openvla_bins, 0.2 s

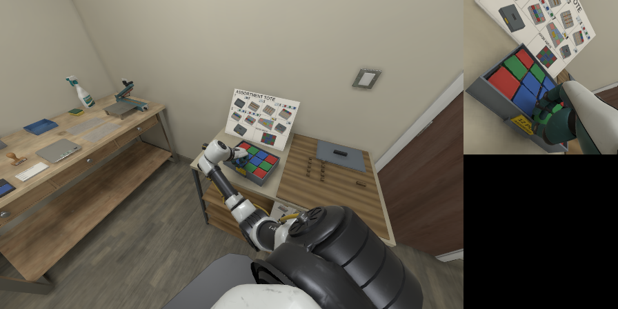R 43 50 784, 26 70 66, 59 -66 46, 9, tips 15 35 124, 24 59 126, 6 59 126, -10 40 61, -21 40 55. Base. Head -40 43. Camera 661, 1 -72 -69

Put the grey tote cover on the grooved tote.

128 118 119 128 128 128 25 128 127 128 128 128 128 128 128 128 128 128 129 128 128 129 128 128 128 128 128
